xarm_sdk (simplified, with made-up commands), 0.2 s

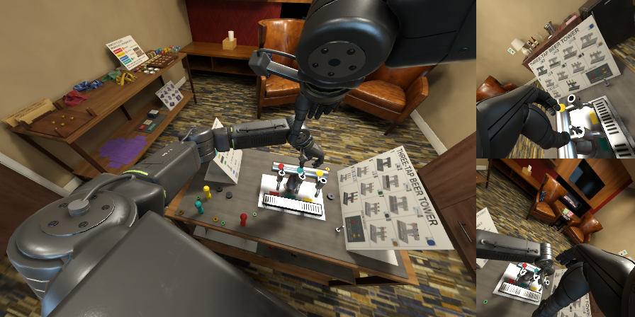R 408 56 569, 0 0 -100, 100 0 0, 81, tips 13 -10 103, 18 89 104, 3 90 105, -11 90 102, -24 88 86. L 577 -14 286, 0 -1 -100, -60 80 0, 37, tips 12 -14 104, 20 -64 106, 5 -64 106, -8 -34 55, -18 -33 50. Base. Camera 122 39 774, 56 32 -77, 49 -87 0
right.set_servo_cartesian([407.7, 56.3, 569.2, -179.8, 0.1, 90.0])
right.set_gripper_position(850)
right.move_thumb(12.5, -10.4, 103.3)
right.move_index(17.8, 89.0, 104.3)
right.move_middle(3.3, 89.6, 105.3)
right.move_ring(-10.6, 89.9, 102.2)
right.move_little(-23.6, 87.9, 85.8)
left.set_servo_cartesian([577.2, -13.8, 286.3, -179.7, -0.2, -143.1])
left.set_gripper_position(390)
left.move_thumb(12.2, -14.5, 104.5)
left.move_index(19.5, -64.1, 105.5)
left.move_middle(5.4, -64.0, 105.6)
left.move_ring(-8.0, -34.1, 55.1)
left.move_little(-17.8, -32.7, 50.1)
base.move(0.0, 0.0, 0.0)

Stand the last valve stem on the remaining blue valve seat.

right.set_servo_cartesian([406.9, 59.5, 569.3, -179.9, 0.1, 90.0])
left.set_servo_cartesian([576.5, -11.3, 286.5, -179.6, -0.2, -143.1])
left.set_gripper_position(393)
left.move_thumb(12.3, -14.4, 104.5)
left.move_index(19.7, -64.8, 105.4)
left.move_middle(4.9, -64.1, 105.7)
left.move_little(-17.7, -32.7, 50.2)
base.move(2.8, -14.2, 0.0)
